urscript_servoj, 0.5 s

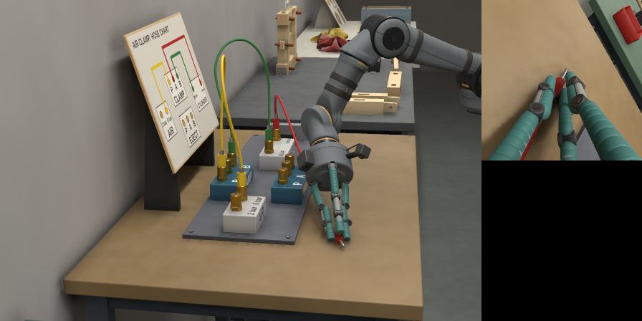R joints 34 -63 60 90 66 64 -71, 493 347 21, -20 81 -55, -14 53 83, 19. Torso joints 717. Base. Camera 393 1828 620, 19 -94 -29, -98 -19 -2
servoj([0.6001, -1.0947, 1.0498, 1.5653, 1.1447, 1.1157, -1.2330])
rq_move(217)
set_torso([0.717])
set_base([0.000, 0.000, 0.0000])

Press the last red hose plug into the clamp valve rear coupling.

servoj([0.6059, -1.0977, 0.9463, 1.6086, 1.0958, 1.1040, -1.1736])
rq_move(255)
set_base([0.000, 0.000, -0.0001])
